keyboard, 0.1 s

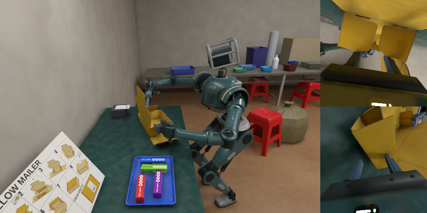R -125 596 1365, -11 70 -71, 9 -70 -71, 64. L -20 590 1081, -26 26 93, -96 1 -27, 63. Base. Camera 672, -1 39 92, 100 4 0

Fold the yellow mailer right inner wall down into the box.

R> d2 s9 j2 z10
